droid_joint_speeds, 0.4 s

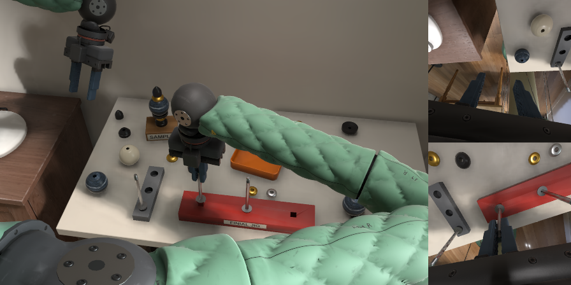R joints 68 56 -79 135 -105 93 -103, 541 -197 136, 0 0 -100, -1 -100 0, 7. L joints 112 32 -124 106 126 -86 43, 655 133 220, -48 14 -87, -28 -96 0, 49. Torso joints 718. Base. Camera -78 -430 913, 67 21 -71, 28 -96 -2

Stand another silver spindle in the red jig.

[-0.05, 0.00, -0.03, -0.02, -0.08, -0.04, -0.01, 1.00, 0.00, 0.00, 0.00, 0.00, 0.00, 0.00, 0.00, 0.56, 0.000, 0.000, 0.000, 0.000]
